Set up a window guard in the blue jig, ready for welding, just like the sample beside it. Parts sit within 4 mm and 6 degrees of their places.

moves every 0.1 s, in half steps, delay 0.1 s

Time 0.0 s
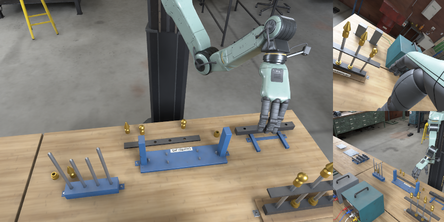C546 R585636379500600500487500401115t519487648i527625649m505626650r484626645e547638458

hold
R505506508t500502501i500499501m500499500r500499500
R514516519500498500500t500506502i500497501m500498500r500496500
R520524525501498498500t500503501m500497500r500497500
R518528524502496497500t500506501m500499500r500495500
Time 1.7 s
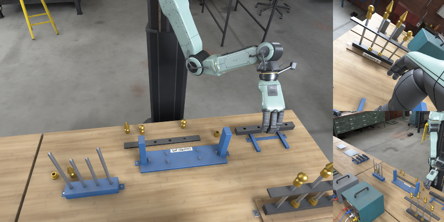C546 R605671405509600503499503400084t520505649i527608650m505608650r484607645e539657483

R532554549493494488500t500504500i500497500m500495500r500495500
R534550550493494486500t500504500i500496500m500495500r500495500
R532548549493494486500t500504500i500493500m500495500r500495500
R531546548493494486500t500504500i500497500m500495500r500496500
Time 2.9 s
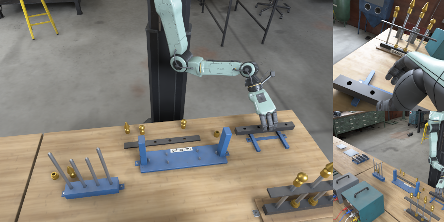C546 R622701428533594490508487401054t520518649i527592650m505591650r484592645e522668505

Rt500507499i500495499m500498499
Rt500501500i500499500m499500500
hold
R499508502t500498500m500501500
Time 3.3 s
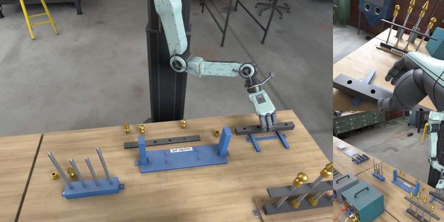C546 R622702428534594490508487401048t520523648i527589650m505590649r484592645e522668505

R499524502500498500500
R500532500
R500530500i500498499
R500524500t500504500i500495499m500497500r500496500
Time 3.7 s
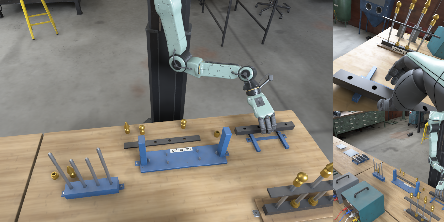C546 R622708428534594491509487401050t520521648i527590650m505591649r484592645e521668505

R500520500i500496500m500496501r500495500
R499512502t500504500r500495500
Rt500503500m500499500
R500500500t500511499i500494499m500497499
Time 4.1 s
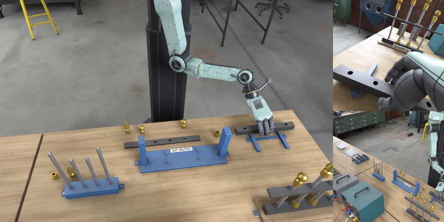C546 R622711429534594491509487401042t520525648i527586650m505587650r484587645e521669506

Rt500501500i500498500m500497500r500498500
Rt500502500i500495500m500495500r500495500
Rt500502500i500496500m500496500
Rt500503500m500495500r500495500
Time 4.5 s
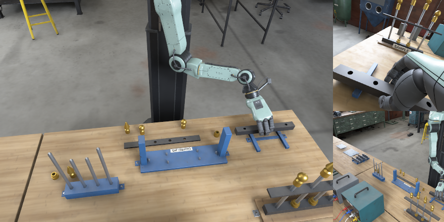C546 R622711428534594491509487401034t520529648i527582650m505583650r484583645e521669506

Ri501495500m500495500r500495500
Rt500498500m500495500r500495500
Ri500501500m500495500r500495500
Rt500506499i500497499m500499499r500499500
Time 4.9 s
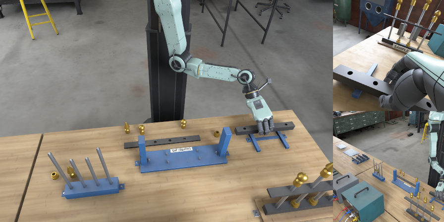C546 R622711428534594491509487401028t520530648i528578650m505578650r484578646e521669506

Rt501518496i499492497m500498498r500498499
Rt502529492i499485496m500495498r500497499
Rt502528491i499485495m500493497
Ri500484495m500492497
Rt503527491i500483495r500496499
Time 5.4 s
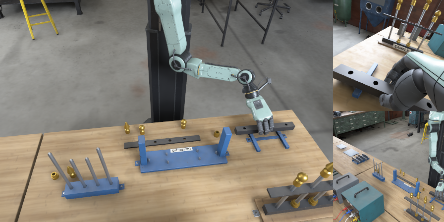C546 R622711429534594491509487401024t520533648i527577650m505577649r484577645e521669506

hold
Rm501492498
R500494500
R498472499
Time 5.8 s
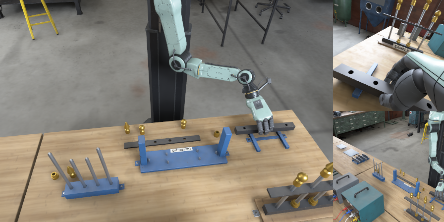C546 R622711428534594491509487401024t520533648i527577650m505577649r484577645e521669506

R490450501502500501500
R459438505504500500500
R428438508508500503500
R406450509512500503500
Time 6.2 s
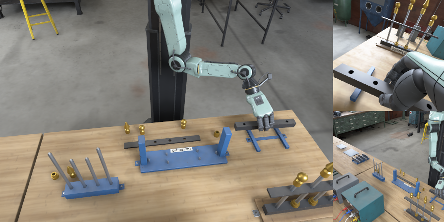C546 R618703429533594492509489401024t521533648i527576650m506576650r484576645e519669506

R398464511515500503500
R395478511516500505500t501528491m500493497r500496499
R396482509516500505500
R394486510516500505500
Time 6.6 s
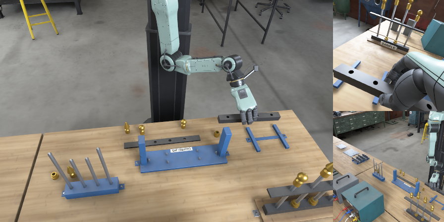C546 R594694432531595503509500400024t521533648i527576650m505576650r484576645e506671512

R393488512516500505500
R391490511514500504500
R392492509513500506500
R393492507513500506500
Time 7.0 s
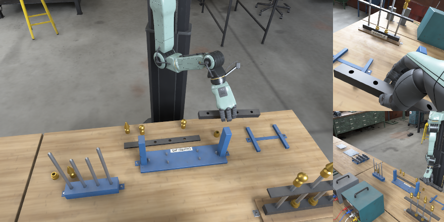C546 R573692434529595512509510401024t521533648i527576650m505576650r483576645e500672517

R394494503514500504500
R392496497516500505500
R392496490517500506500
R396496481515500507500t500528490r501496499
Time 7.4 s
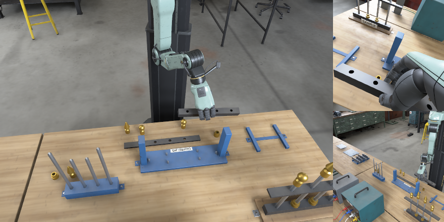C546 R550691436526594522509521403024t521533648i527577650m505576650r483576645e497671523

R401498469508500505500
R409502453496500500500
R421506435482500495500
R446508418474500495500
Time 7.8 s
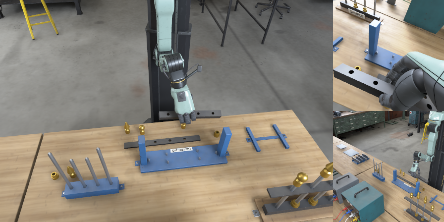C546 R528691429525593527509525404024t520533648i527577650m505576650r484576646e499672519

R472512406474500495500
R488516400473502494500
R497518398470502495500
R500524407471502493500t500527491i500483494
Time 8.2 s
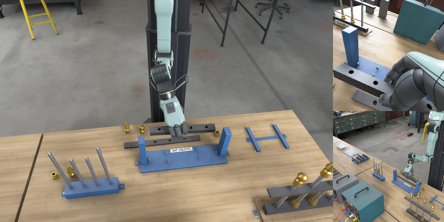C546 R521695409529595509510507401024t520533648i527577650m505576650r484576646e499671513

R500530419475502494500
R499532447482502495500
R500530471488502497500
R501520491
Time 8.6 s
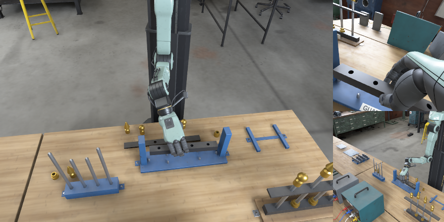C546 R521701391534594493509490401024t520533648i527576650m505576650r484576646e499671508

R501504498
hold
hold
R499502502499498502500t499526492i499485495m500494498
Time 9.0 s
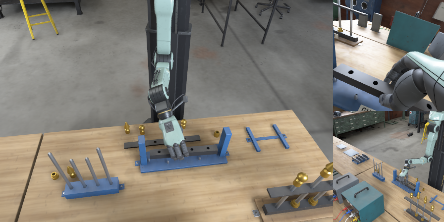C546 R521704390534594491509487401024t520533648i527576650m505576650r484576646e499671509

R499506502499494502500t499522493i500487496m500495498r500496499
R499508502500494500500t498520494i500488496m500496498r500497499
R500508500t499519495i500489497m501496499
R500512500502498501500t499518495m501497499
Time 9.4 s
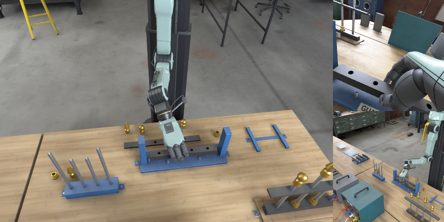C546 R521706390534594491512487402025t520533648i527576650m505576650r484576646e499671509

R499516502t499517495i500490497
R499516502500500500500i500491497m500497499
R499514502
R499508502t499518495
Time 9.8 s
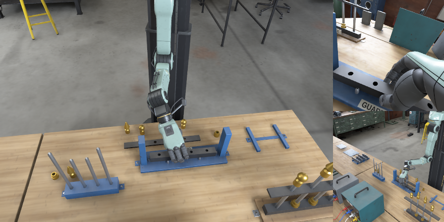C546 R521710390534594492513487402025t519532648i527576650m506576650r484576645e499671509

Rt500520495i499489497
Rt500521494m500496498
Ri500488496
R500500500t500515496i500491497m500497499r500497499
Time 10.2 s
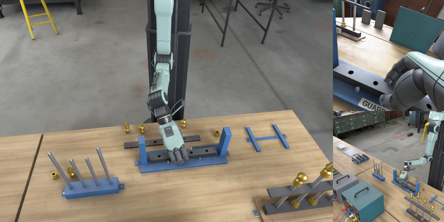C546 R521711390534594492513488402025t519533648i527576650m505577650r484576646e499671509

Rt500505499i500497499m500499500r500499500
Rt500499500i500501500m500501500r500501500
hold
Rt500499500i500501500m500501500r500501500
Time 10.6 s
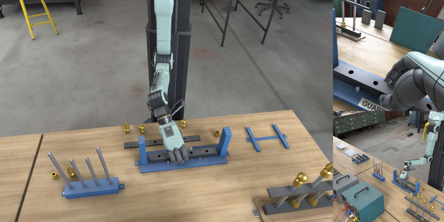C546 R521711390534594492513488402028t520531649i527578650m505578650r484577646e499671509

Rt500499500m500501500r500501500
Rt500497500i500503500m500503500r500503500
Rt500494500i500508500m500507500r500508500
Ri500508500m500508500r500509500
Rt500497500i500505500
hold
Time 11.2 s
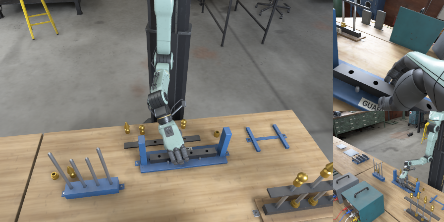C546 R521711390533594492513487402041t519525649i527586650m505586650r484586646e499671509

hold
hold
Rt500501500
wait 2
R500486500
R500470500
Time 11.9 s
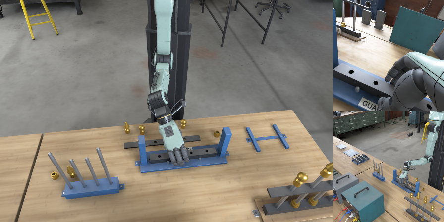C546 R521711390533594492513488402042t519526649i527587650m505587650r484587646e499671509

R503458502
R509456508
R514466511
R514482511
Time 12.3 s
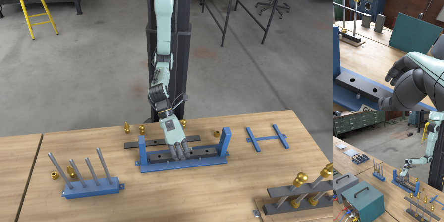C546 R523701391533594492512487402042t519526649i527587650m505587650r484587646e499671509

R510492506
hold
hold
hold
Rt500499500i500502500m500499500
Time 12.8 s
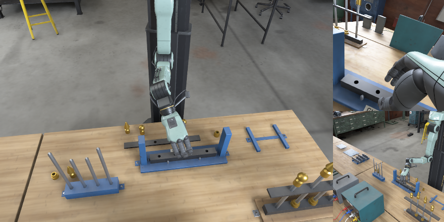C546 R524700392533594492513487402042t519526649i527587650m505587650r484587646e499671509

Rt500491502i499511502m500488493r500494497
Rt500478502i496525502m501474475r501473482
Rt500469500i494529500m502467452r503461457
Rt501475498i494526496m503478453r503469447
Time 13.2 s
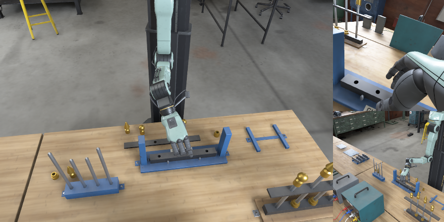C546 R524700392533594492513488402060t519506651i524610652m506560624r485560627e499671509

Rt500481497r502488455
Rm501500486r501498479
Rm500500494r500499492
Rm500501496r500501496
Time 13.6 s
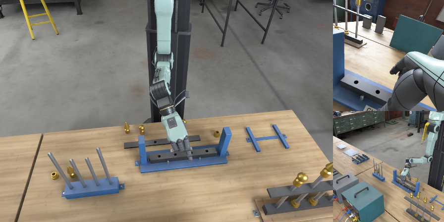C546 R524700392533594492513487402080t519487648i520620650m508552591r487547584e499671509

Rt500503501i499502500m500500498
R504494505500502500500t500501501i499504499
R510488511500506500500t500504501i499500500
R516488515503510499500
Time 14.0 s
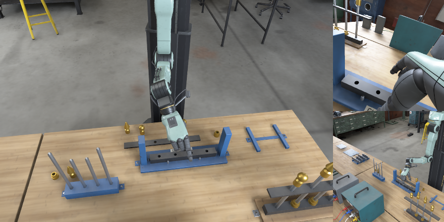C546 R524699393533594492511487401080t519488648i519623649m508552590r487549580e499671510

R521492519503514499500t500501500i500497501
R522496521503516499500t500502500i500496500
R520498520503516499500t500503500
R520500520503516499500i500496500
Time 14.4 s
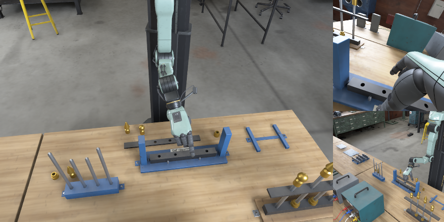C546 R529698398533594490499490401074t519492648i519617650m508552590r487549580e500672516

R522500521503516499500i500497500
R524498522502516501500t500505500i500495500
R527500525503516499500t500501500i500499500
R529502526503516499500t500505501i501489501m500500498r500500498
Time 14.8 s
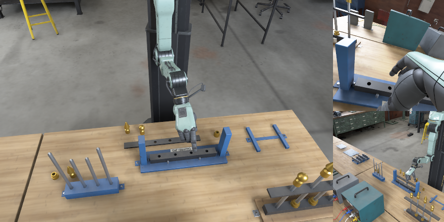C546 R534698402531594488488491401066t520497649i519613650m508552590r487549580e499672520

R527504525503516499500t500499500i500498500m499500500r500500499
R527504525503516499500t500504500i500496500m500500501
R527504525503516499500t500505499i500498500m500500501r500500501
R525506523503514499500t500508499i500496500
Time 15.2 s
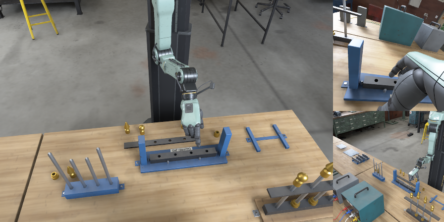C546 R540698407530594485475493403062t520499649i519609650m508552590r487549579e498671523

R525506523503514499500t500509500
R527508525503516499500t500508499i500497500
R529510526503518499500t500504500i500497500
R529512526503520499500t500503499i500497499
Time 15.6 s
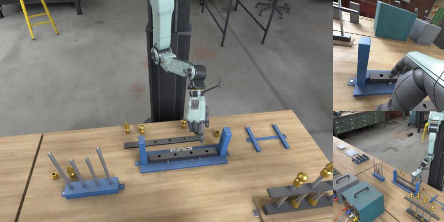C546 R546700413528594483461495408049t520510649i520604650m508552590r487549580e496671524

R529512526503520499500t500503496i500496497
R529514526503520499500t500504493i500496494
R528516523504520498500t500505491i500495491
R526516522504520498500t501506488i500496492
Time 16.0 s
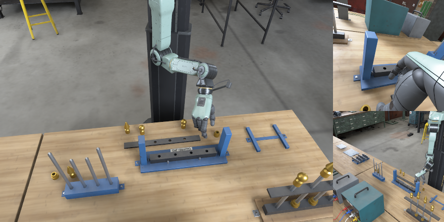C546 R552703418526595480449496414042t520514644i520598646m508552590r487549580e496671523

R525516521503520499500t501506490i501496492
R522516517503520499500t502506490i502496492
R521516516503520499500t501505494i502496492
R521518516503518499500t501504496i501496494
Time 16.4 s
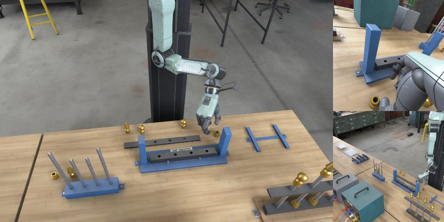C546 R557707422523595478436498424031t522522631i521592635m508552590r487549580e498672519

R522522517503518499500t500503499i501496497
R518524512503514499500i500496499
R515522503503508499500i500496500
R507516500503504499500t500501500
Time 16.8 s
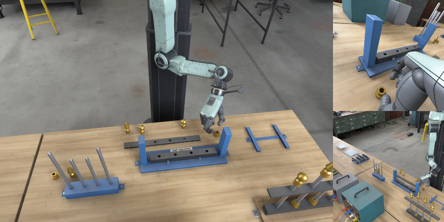C546 R561711425521595476427499432025t522525629i522587630m508552590r487549580e502672516

Rt500503499i500498499
Rt501505499i501496499m500500496r500500496
Rt500501500i500500501m500500501r500499500
Ri500501501m500500501r500500501
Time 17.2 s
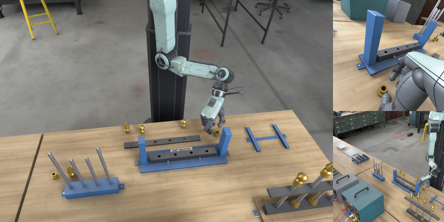C546 R561713425521595477426500433020t522529628i523583630m508552588r487549578e503671515

R502510497
R505524492
R505528492
R504526493i500499500
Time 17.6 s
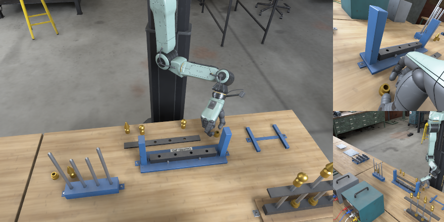C546 R562716424521595477426500433022t522528629i523585631m508552590r487549580e503671515

R506522494t500501500
R505518496t500503500i500496499m500500498r500500498
R501510498t500502500i500499500m499500500r500499500
Ri500498499m500500499r500500499
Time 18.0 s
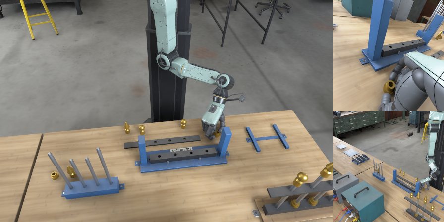C546 R563721423521595477426500433018t522530629i523582630m508552589r487548579e504671514

Ri500501500m500500501r500500501
R500500500t500501500i500498500
Rt500504500i500496500
Rt500504500
Rt500504500i500495500
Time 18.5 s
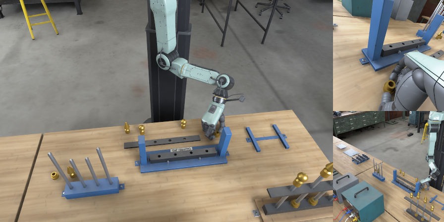C546 R563721423521595477426500433015t522532629i523580630m508552589r487548580e504671514

Ri500496500
Rt500498500i500500501
Rt500500499i500498499m500500499r500500499
Rt501504498i501495498m500500496r500500496
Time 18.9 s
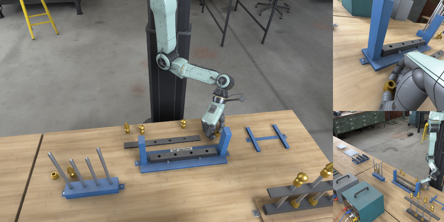C546 R563721423521595477426500433013t522533629i523578631m508552589r487548580e504671514

Rt501507498i501494497
Rt501506498m500500496r500500496
Rt500507498i501493498m500500496r500500497
Ri501493498m500500496r500500497
